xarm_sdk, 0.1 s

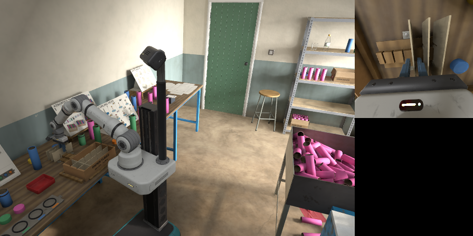R 160 -654 66, 0 0 -100, 21 -98 0, 18. Base. Camera 837 917 1057, -73 -53 -43, -59 81 1
arm.set_servo_cartesian([160.0, -653.6, 66.5, 179.9, 0.3, 12.3])
arm.set_gripper_position(140)
base.move(0.0, 0.0, 0.0)

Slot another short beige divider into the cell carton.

arm.set_servo_cartesian([159.9, -653.7, 64.1, 179.9, 0.1, 12.1])
arm.set_gripper_position(1)
base.move(0.3, 0.0, 0.0)
